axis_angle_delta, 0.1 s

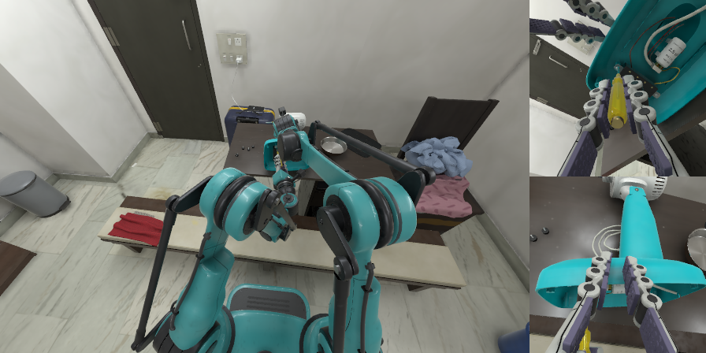R 769 -22 213, 72 -4 -70, -4 -100 2, 17. L 660 -5 160, 98 16 -11, 5 -74 -67, 14. Camera 50 7 766, 64 6 -77, 9 -100 0

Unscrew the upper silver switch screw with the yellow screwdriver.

right position: 0.0 0.0 -0.3; rotation: 0.43 0.87 -0.24 0.6; gripper: 1.7
left position: 0.2 0.4 0.0; rotation: -0.98 -0.16 0.12 37.3; gripper: 0.0
